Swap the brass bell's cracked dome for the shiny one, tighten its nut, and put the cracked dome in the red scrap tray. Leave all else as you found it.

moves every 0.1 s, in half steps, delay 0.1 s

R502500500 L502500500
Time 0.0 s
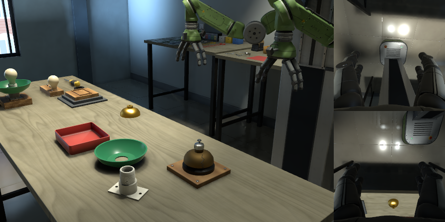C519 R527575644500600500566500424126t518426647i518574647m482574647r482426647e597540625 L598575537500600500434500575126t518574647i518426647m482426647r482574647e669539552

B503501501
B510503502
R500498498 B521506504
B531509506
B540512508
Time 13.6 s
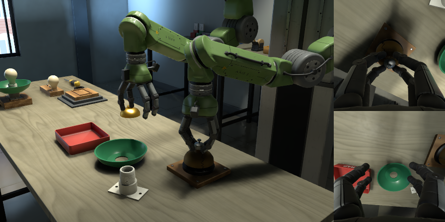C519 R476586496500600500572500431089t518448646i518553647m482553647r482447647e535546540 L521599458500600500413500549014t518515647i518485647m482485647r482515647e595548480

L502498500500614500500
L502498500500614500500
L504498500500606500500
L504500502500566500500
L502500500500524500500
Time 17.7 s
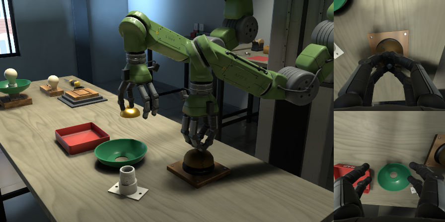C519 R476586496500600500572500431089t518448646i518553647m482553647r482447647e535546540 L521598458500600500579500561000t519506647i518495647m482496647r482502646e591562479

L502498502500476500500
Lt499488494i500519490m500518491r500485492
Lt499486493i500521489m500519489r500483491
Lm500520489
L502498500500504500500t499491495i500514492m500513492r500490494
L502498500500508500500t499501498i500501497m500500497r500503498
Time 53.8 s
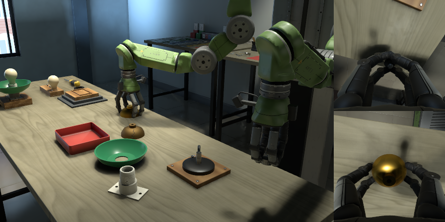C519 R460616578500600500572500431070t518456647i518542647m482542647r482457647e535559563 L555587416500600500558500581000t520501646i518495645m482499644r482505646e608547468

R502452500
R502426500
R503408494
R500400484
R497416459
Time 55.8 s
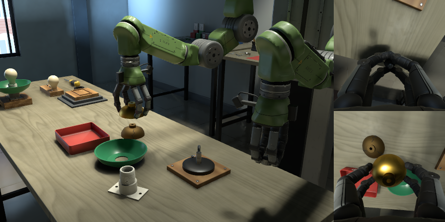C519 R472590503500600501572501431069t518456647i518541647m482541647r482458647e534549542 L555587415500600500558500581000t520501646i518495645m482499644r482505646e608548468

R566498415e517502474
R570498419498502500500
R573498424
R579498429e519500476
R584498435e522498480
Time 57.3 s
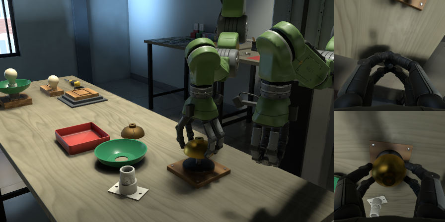C519 R521601458500600501572501430069t518456647i518541647m482541647r482458647e548555528 L556587415500600500558500581000t520501646i518495645m482499644r482505646e608548468

hold
hold
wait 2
R500498504
hold
hold
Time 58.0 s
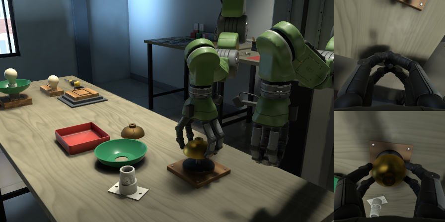C519 R521601458500600500572500430069t518456647i518541647m482541647r482458647e548556529 L556587415500600500558500581000t520501646i518495645m482499644r482505646e608548468

hold
R500500500
R502504500
R502508502
R502510502
R502510502
R502510502
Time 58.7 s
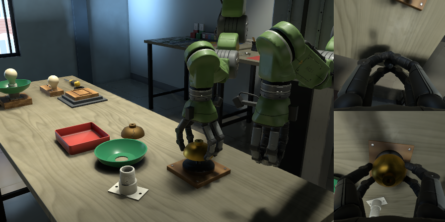C519 R521602458500600500572500430069t518456647i518541647m482541647r482458647e548556529 L556587415500600500558500581000t520501646i518495646m482499644r482505646e608548468

R502508502
R502510504
R500510504
R500510502
R500510502
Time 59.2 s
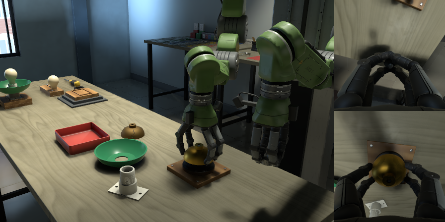C519 R521606458500600500572500430069t518456647i518541647m482541647r482458647e548557529 L556587415500600500558500581000t520501646i518495645m482499644r482505646e608548468

R502510502
R500506502
hold
hold
hold
R502500502500496500500t500507499i501489499m501490499r501511499
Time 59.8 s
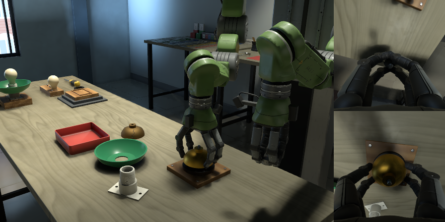C519 R521608458500600500572500430069t518456647i518541647m482541647r482458647e548558530 L556587415500600500558500581000t520501646i518495646m482499644r482505646e608548468

R502500502500494500500t500501500i500500501m500500501r500501500
R502500502500492500500t500499500i500501500m500501500r500499500
R500498502500494500500t500498500i500501500m500501500r500499500
R500484502500496500500t500498500i500501500m500501500r500498500
R500464502t500497500i500502500m500502500r500497500 L500498504
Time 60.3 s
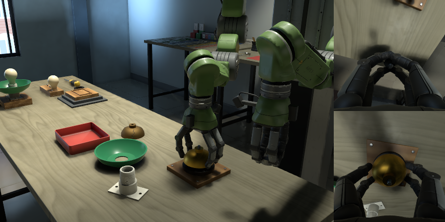C519 R521607458500600500575500434074t519454647i518544647m482544647r482456647e548558529 L556587415500600500558500581000t520501646i518495646m482499644r482505646e608548468

R498438504t500493500i500509500m500509500r500492500 L492498515
R489422511t500494500 L480500530
R461434528 L464500548500498500500
R430458546 L452500565
R415480559 L441500578500498500500e478502520
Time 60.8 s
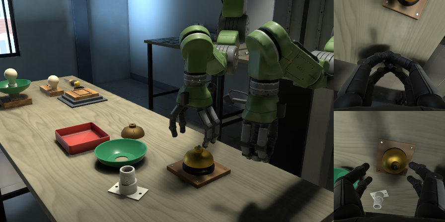C519 R513591463500600500576500435089t519448647i518552647m482552647r482448647e545551530 L548588424500600500558500582000t520501646i518495646m482499644r482505646e606549470

R412494566 L436502583500496500500e473502521
R417500571500502500500 L436502585500496500500e469502521
R421500575 L438502587502496500500e470502519
R426498580502502502500 L438500585502496502500e466500518
R430498583502504502500 L440504582
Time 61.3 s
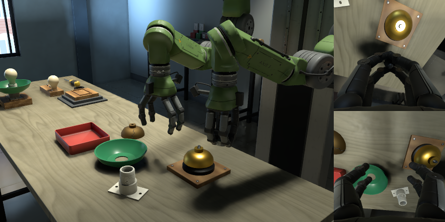C519 R490591482501600500575499434089t519447647i518552647m482553647r482448647e540550537 L531589447501600500555500584000t520501646i518495646m482499644r482505646e598549476

R436498587 L448512570500498502500
R439498590 L460522554
R447500595502502502500 L478528532
R453498595 L494526513
R460500598502502500500 L502516502
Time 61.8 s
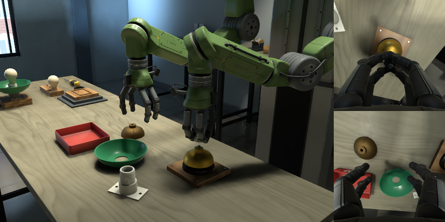C519 R475591504500600500573500432089t519447647i518552647m482553647r482448647e538550544 L521594459501600500554500584000t520501646i518495645m482499644r482505646e592551479

R467508597502502500500
R475532578
R482552552
R491552525
R499540508
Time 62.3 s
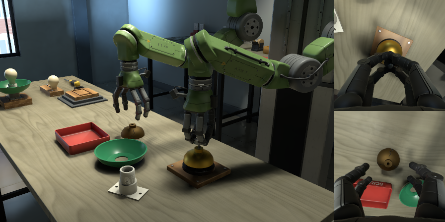C519 R467600524501600500573499431089t519447647i518552647m482553647r482448647e538553550 L521595459500600500554500584000t520501646i518495645m482499644r482505646e593553479

R502520500500502502500
hold
hold
hold
hold
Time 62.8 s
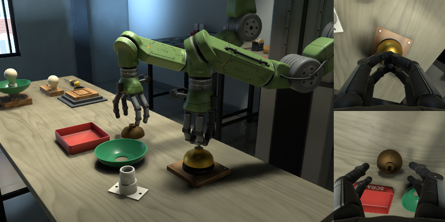C519 R467603524500600500572500431089t519447647i518552647m482553647r482448647e538555551 L521595459500600500554500584000t520501646i518495645m482499644r482505646e593553479

hold
R504498498
L504498498
hold
hold
hold
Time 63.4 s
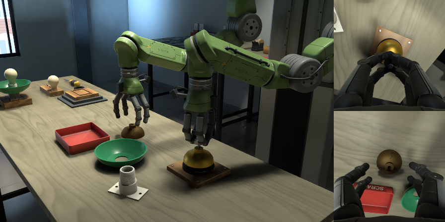C519 R467603524500600500572500431089t519447647i518552647m482553647r482448647e538555551 L521595458500600500554500584000t520501646i518495646m482499644r482505646e593553479

L504500498507498495500
L504502498513498491500
L502504498515500492500
L502504498515500492500
L502502498
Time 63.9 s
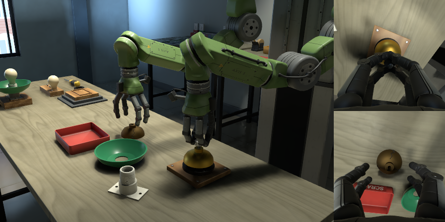C519 R467603524500600500572500431089t519447647i518552647m482553647r482448647e538555551 L522596458507599510553488584000t520501646i518495646m482499644r482505646e589550476

L502502498
L504502500
L504502500
L504504500
hold
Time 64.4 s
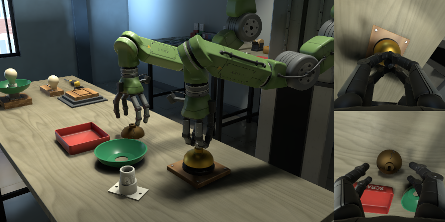C519 R467603524500600500572500431089t519447647i518552647m482553647r482448647e538555551 L522597458507599511553487584000t520501645i518495645m482499644r482504646e589550476

hold
hold
L504502502496506504500t499492496i500513494m500510495r500488494
L504502502489514507500t499491495i500515493m500512494r500486492
L506502503487522511500
L506502503487532511500
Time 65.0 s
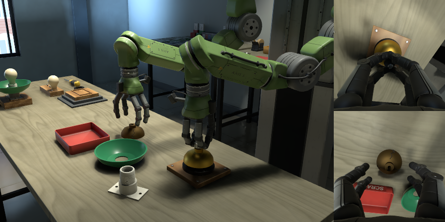C519 R467603524500600500572500431089t519447647i518552647m482553647r482448647e538555551 L521597458505600507557491582000t520501645i518495646m482499644r482505646e590551477

L504502502491562507500
L504502500498592504500
L504502500500608500500i500517492
L504502500500610500500
L504502500500610500500
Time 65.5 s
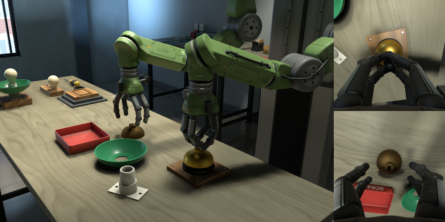C519 R467603524500600500572500431089t519447647i518552647m482553647r482448647e538555551 L521598458500600500597500523000t520500645i518493647m482499644r482506646e594551479

L504502500500610500500
L504502500500610500500
L504502500500610500500
L504502500500610500500
L504502500500610500500
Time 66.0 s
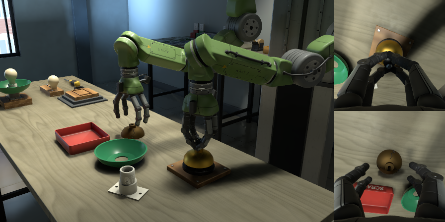C519 R467603524500600500572500431089t519447647i518552647m482553647r482448647e538555551 L521598458500600500578500438000t520500645i518493647m482499644r482506646e594549479

L504502500500610500500
L504502500500610500500
L504502500500610500500
L504502500500610500500
L504502500500610500500
